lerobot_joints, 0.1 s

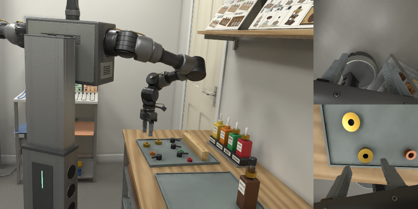R joints 70 51 -114 131 -67 -35 29, 296 -312 91, 0 0 -100, -69 -73 0, 56. L joints 102 69 -115 109 -76 0 -6, 427 484 234, 0 0 -100, 70 -72 0, 68. Torso joints 870. Base. Camera -1164 -762 598, 94 26 -22, 29 -96 7
{"right_j1.pos": 70.2, "right_j2.pos": 50.8, "right_j3.pos": -113.7, "right_j4.pos": 131.2, "right_j5.pos": -66.8, "right_j6.pos": -34.8, "right_j7.pos": 29.2, "right_grip.pos": 51, "left_j1.pos": 101.9, "left_j2.pos": 68.8, "left_j3.pos": -114.6, "left_j4.pos": 109.1, "left_j5.pos": -75.7, "left_j6.pos": -0.5, "left_j7.pos": -6.4, "left_grip.pos": 61, "t1.pos": 870.4, "forward.pos": 0.0, "left.pos": 0.0, "turn_left.pos": 0.0}

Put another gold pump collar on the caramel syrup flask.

{"right_j1.pos": 66.0, "right_j2.pos": 50.8, "right_j3.pos": -113.2, "right_j4.pos": 126.6, "right_j5.pos": -62.7, "right_j6.pos": -36.6, "right_j7.pos": 23.4, "right_grip.pos": 51, "left_j1.pos": 101.9, "left_j2.pos": 68.8, "left_j3.pos": -114.6, "left_j4.pos": 109.1, "left_j5.pos": -75.7, "left_j6.pos": -0.5, "left_j7.pos": -6.3, "left_grip.pos": 61, "t1.pos": 870.4, "forward.pos": 0.0, "left.pos": 0.0, "turn_left.pos": 0.0}
